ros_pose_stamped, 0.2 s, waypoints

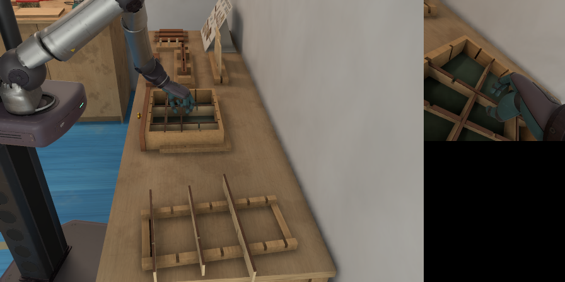R 419 355 61, 5 2 -100, 98 19 5, 30, tips 15 24 125, 24 69 125, 7 70 125, -10 40 66, -21 39 60. Base. Camera 669 -797 724, -9 82 -57, 99 13 2
pose: {position: {x: 0.4187, y: 0.3550, z: 0.0612}, orientation: {x: 0.638, y: 0.770, z: 0.023, w: 0.015}}
gripper: {position: 0.0300}
thumb: {thumb_x: 0.0147, thumb_y: 0.0244, thumb_z: 0.1248}
index: {index_x: 0.0236, index_y: 0.0693, index_z: 0.1253}
middle: {middle_x: 0.0066, middle_y: 0.0695, middle_z: 0.1252}
ring: {ring_x: -0.0100, ring_y: 0.0399, ring_z: 0.0659}
little: {little_x: -0.0214, little_y: 0.0393, little_z: 0.0596}
base: {forward: 0.0000, left: 0.0000, turn_left: 0.000}

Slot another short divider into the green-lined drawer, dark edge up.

pose: {position: {x: 0.4287, y: 0.3242, z: 0.1083}, orientation: {x: 0.635, y: 0.773, z: 0.009, w: 0.003}}
thumb: {thumb_x: 0.0146, thumb_y: 0.0245, thumb_z: 0.1248}
index: {index_x: 0.0238, index_y: 0.0695, index_z: 0.1258}
middle: {middle_x: 0.0066, middle_y: 0.0696, middle_z: 0.1252}
ring: {ring_x: -0.0096, ring_y: 0.0400, ring_z: 0.0657}
little: {little_x: -0.0211, little_y: 0.0391, little_z: 0.0591}
base: {forward: -0.0001, left: 0.0000, turn_left: 0.000}
